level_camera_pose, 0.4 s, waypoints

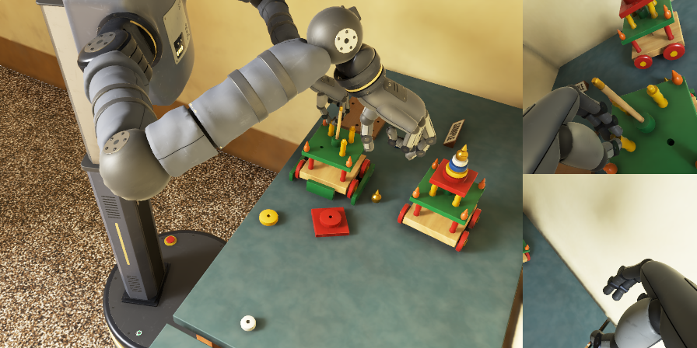R 203 565 616, 0 100 0, 99 0 -15, 48, tips 15 16 124, 23 78 125, 6 79 125, -10 40 66, -21 39 59. L 193 925 1116, 8 100 -2, -99 8 13, 1, tips 15 -39 123, 23 -54 124, 6 -56 125, -10 -42 56, -22 -42 51. Base. Camera 1101, 0 71 70, 100 0 0
R551641404500600500599500485048t500500500i500500500m500500500r500500500l500500500 L548731529508600498401508513001t500500500i500500500m500500500r500500500l500500500 B500500500

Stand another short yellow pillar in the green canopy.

R552641404500600500599500485048m500499500r500501500l501500500 L548732529505600499401506513000t502492498i499504499m500505498l501501501
